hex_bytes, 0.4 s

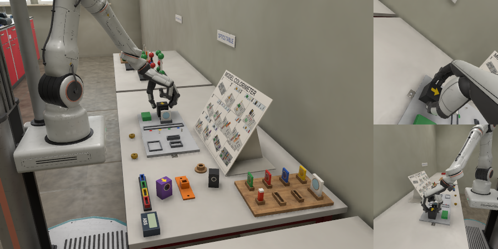R -123 521 1457, 1 100 0, 97 -1 23, 61, tips 21 26 176, 34 108 178, 9 107 178, -14 59 86, -31 56 79. Base. Camera 592, 0 40 92, 100 1 0

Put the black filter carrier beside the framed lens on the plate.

80980971A8008008008D68008008008008008008008008007FE80B8248107FA826800800800
